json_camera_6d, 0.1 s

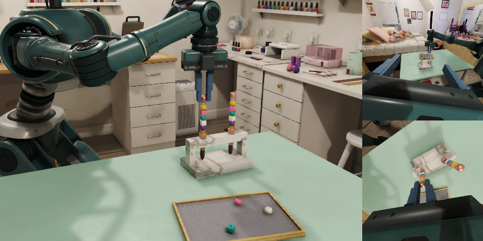R 59 -63 997, 0 95 32, 98 -6 17, 14. L 50 -438 1447, 16 41 -90, -97 25 -6, 110. Base. Camera 470, 0 -95 -32
{"right": {"position": [0.059, -0.063, 0.997], "rotation": [-0.178, -0.311, 0.933, 0.984, -0.061, 0.168], "gripper": 0.014}, "left": {"position": [0.050, -0.438, 1.447], "rotation": [-0.198, -0.878, -0.436, -0.967, 0.248, -0.061], "gripper": 0.110}, "base": [0.000, 0.000, 0.000]}

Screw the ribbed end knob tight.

{"right": {"position": [0.060, -0.061, 0.998], "rotation": [0.237, -0.306, 0.922, 0.971, 0.072, -0.226], "gripper": 0.009}, "left": {"position": [0.050, -0.437, 1.447], "rotation": [-0.197, -0.878, -0.436, -0.967, 0.248, -0.061], "gripper": 0.110}, "base": [0.000, 0.000, 0.000]}
